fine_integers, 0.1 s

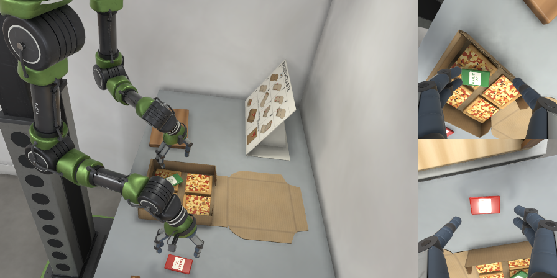R 397 -322 901, -2 -1 -100, -100 9 2, 93, tips 0 -56 146, 12 55 147, -12 54 147. L 331 49 917, 0 0 -100, 79 61 0, 90, tips 0 54 145, 12 -53 147, -12 -52 147. Base. Camera 442 -905 1828, 1 77 -64, 99 7 9
39726,-32215,90129,21083,-23022,-48,9327,0,-5601,14567,1152,5472,14694,-1151,5400,14697,33095,4869,91714,13920,28151,-24,8991,0,5431,14497,1151,-5291,14651,-1151,-5249,14666,0,0,0

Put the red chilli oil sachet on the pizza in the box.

39925,-32534,87367,20764,-23580,-10,9393,0,-5631,14564,1151,5515,14689,-1152,5441,14693,33094,4877,91711,13918,28147,-21,9079,0,5459,14494,1152,-5301,14642,-1152,-5349,14654,14,5,1
